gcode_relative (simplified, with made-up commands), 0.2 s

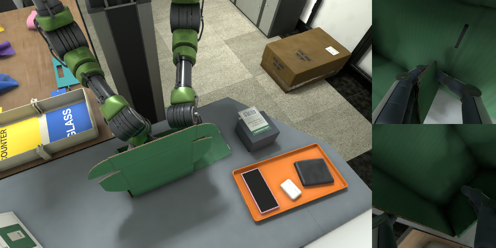R 443 -86 45, 12 -16 -98, 76 -62 20, 112, tips 0 -61 145, 12 60 146, -12 75 143. L 516 54 19, 25 -33 -91, -23 89 -39, 0, tips 0 10 141, 12 -7 147, -12 -2 147. Base. Camera 861 -60 821, -52 18 -84, 34 94 0

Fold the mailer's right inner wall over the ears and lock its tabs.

T1 G91 G1 X-1.8 Y-10.8 Z19.0 A2.5 B-6.0 C2.8 S112.6
T1 M100 (middle) 0.0 -5.5 1.8
T2 G91 G1 X-0.5 Y0.1 Z0.3
